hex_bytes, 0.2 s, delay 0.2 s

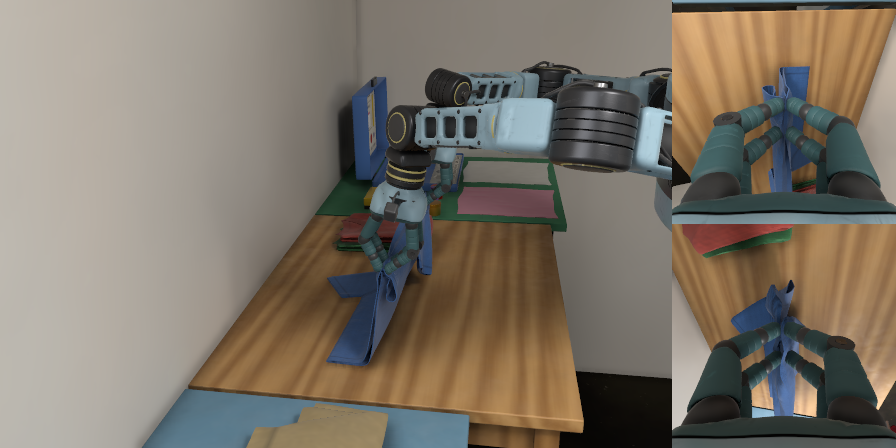R 166 448 1460, -19 98 6, 94 20 -26, 0, tips 18 -10 129, 19 7 128, -19 8 128, -19 -8 129. L 69 450 1117, -19 98 5, -94 -20 26, 0, tips 19 9 129, 19 -7 128, -19 -9 129, -19 9 129. Base. Camera 624, -1 33 95, 100 3 0

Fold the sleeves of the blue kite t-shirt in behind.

7FE89587C86D7F7801FFF8008008008008008008008008008008008007FC77D87379B7FA7FEFFF800800800800800800800800800800800800800800800
